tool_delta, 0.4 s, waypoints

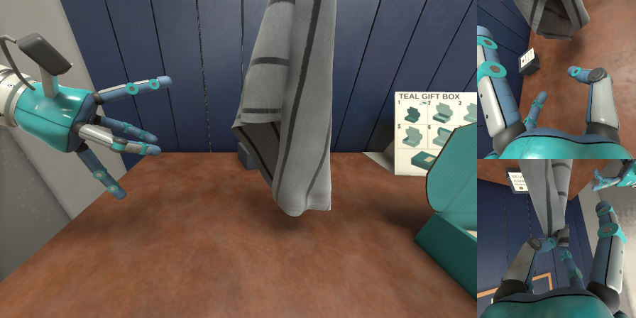R 79 -165 242, -44 68 58, -78 -62 13, 0, tips 0 -5 122, 75 0 122, 0 6 122, -76 0 122. L -141 97 235, 75 54 38, 49 -6 -87, 50, tips 0 31 123, 96 0 108, 0 -31 123, -96 0 108. Base. Head 0 28. Camera 322, 0 47 88, 100 0 0

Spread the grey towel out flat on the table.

R497500503495504519500t500515491i500500500m500479486r500500500 L504497499497502505500t500500500i499500500m500500500r501500501 B500500500 E500500
